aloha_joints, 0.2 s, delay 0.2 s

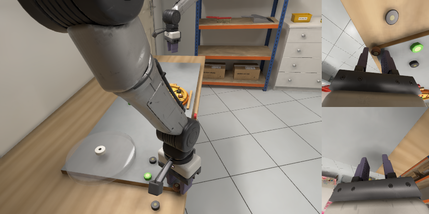R joints -5 69 -52 126 35 -65 18, 208 -341 127, 0 0 -100, 64 -77 0, 35. L joints 22 75 -122 106 -17 -31 -4, 6 460 32, 0 0 -100, 89 -46 0, 34. Torso joints 582. Base. Camera -70 800 495, 26 -80 -54, -96 -27 -6
[0.388, 1.304, -2.132, 1.849, -0.300, -0.549, -0.078, 0.37, -0.085, 1.202, -0.899, 2.195, 0.606, -1.136, 0.323, 0.37, 0.582, 0.000, 0.000, 0.000]

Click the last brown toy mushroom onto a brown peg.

[0.387, 1.305, -2.132, 1.849, -0.300, -0.550, -0.078, 0.13, -0.085, 1.202, -0.899, 2.195, 0.606, -1.136, 0.323, 0.37, 0.582, 0.000, 0.000, 0.000]
